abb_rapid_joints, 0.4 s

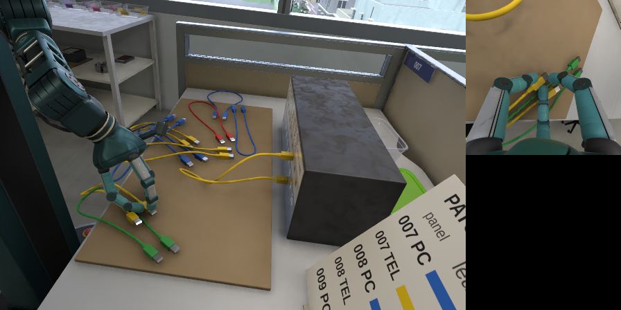R joints 50 -22 102 36 -79 28, 304 -134 30, 48 -34 -81, -17 -94 30, 17, tips 0 -19 153, 16 9 152, -11 6 150. Torso joints 762. Base. Camera 474 -535 442, -2 82 -57, 100 7 7
MoveAbsJ [49.9,-21.6,101.7,36.3,-79.4,27.7], vmax, fine, tool0;
g_MoveTo 16.9;
Set_thumb [0.0,-19.1,152.8];
Set_index [16.3,9.4,152.4];
Set_middle [-10.7,6.2,149.7];
Set_torso [762.4];
Set_base [0.0,0.0,0.0];

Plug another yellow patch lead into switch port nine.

MoveAbsJ [50.7,-21.2,100.3,36.7,-79.3,26.5], vmax, fine, tool0;
g_MoveTo 18.4;
Set_thumb [0.0,-20.1,152.8];
Set_index [11.0,6.7,152.4];
Set_middle [-17.7,9.8,152.6];
Set_base [0.1,0.0,0.0];
